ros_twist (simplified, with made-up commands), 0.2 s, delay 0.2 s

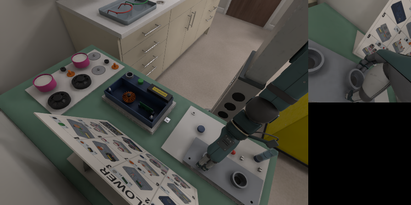R -111 -548 37, 0 0 -100, -33 -95 0, 61, tips 15 9 124, 24 85 126, 7 85 126. Base. Camera -219 -793 563, -29 50 -81, 81 58 6

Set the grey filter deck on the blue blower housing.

twist: {linear: {x: 0.000, y: 0.000, z: 0.000}, angular: {x: 0.00, y: 0.00, z: 0.00}}
gripper: {position: 0.047}
thumb: {thumb_x: 0.000, thumb_y: 0.008, thumb_z: 0.000}
index: {index_x: 0.000, index_y: -0.017, index_z: 0.000}
middle: {middle_x: 0.000, middle_y: -0.016, middle_z: 0.000}
cmd_vel: {linear: {x: 0.000, y: 0.000}, angular: {z: 0.00}}
